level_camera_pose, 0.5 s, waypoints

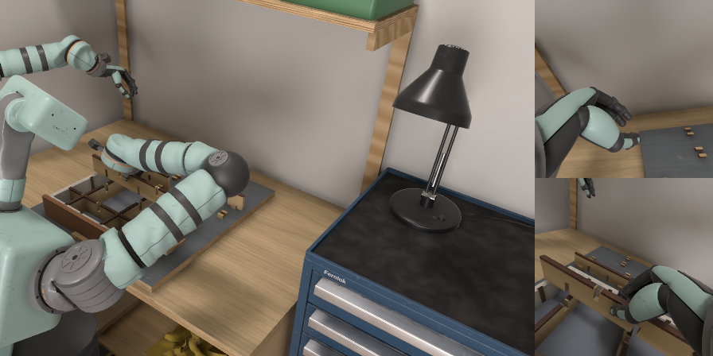R -301 700 1099, -37 88 28, 54 -4 84, 3, tips 14 31 105, 17 47 105, 3 46 106. L -367 604 1416, 53 84 -12, -23 0 -97, 22, tips 13 -22 105, 18 -57 105, 3 -57 105. Base. Camera 839, 4 52 85, 100 -8 0
R425675525463588528554496584003t500500500i500500500m500500500 L408651604553584488477500403022t500500500i500500500m500500500 B500500500

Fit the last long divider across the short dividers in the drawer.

R424677523462589527554497584000t500515494i500492497m500493496
